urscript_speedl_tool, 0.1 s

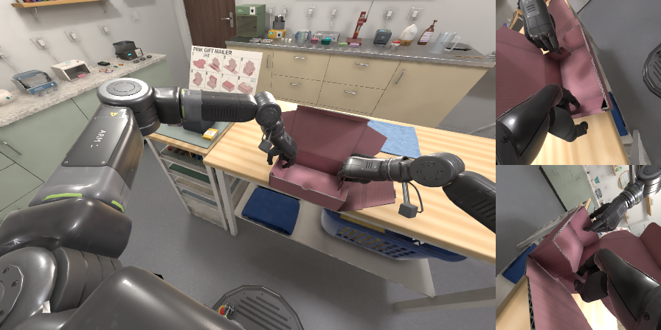R 308 457 352, 8 91 40, -90 -11 42, 0, tips 12 42 120, 17 54 124, 7 45 63, -10 42 56, -22 42 51. L 92 447 418, -23 96 17, -96 -26 13, 19, tips 15 -26 124, 15 -75 125, 6 -44 72, -10 -40 64, -22 -40 58. Base. Head 24 44. Camera 1358, -2 73 68, 100 2 0

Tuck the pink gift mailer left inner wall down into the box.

speedl(in_tool([0.000, 0.000, 0.000, 0.00, 0.00, 0.00]), a=5) # right
rq_move(255) # right
set_thumb([0.000, 0.000, 0.000]) # right
set_index([0.000, 0.000, 0.000]) # right
set_middle([0.000, 0.000, 0.000]) # right
set_ring([0.000, 0.000, 0.000]) # right
set_little([0.000, 0.000, 0.000]) # right
speedl(in_tool([-0.008, 0.001, 0.003, 0.26, -0.08, 0.43]), a=5) # left
rq_move(222) # left
set_thumb([0.000, 0.000, 0.000]) # left
set_index([0.000, 0.000, 0.000]) # left
set_middle([0.000, 0.000, 0.000]) # left
set_ring([0.000, 0.000, 0.000]) # left
set_little([0.000, 0.000, 0.000]) # left
set_base([0.000, 0.000, 0.00])
set_head([0.00, 0.00])
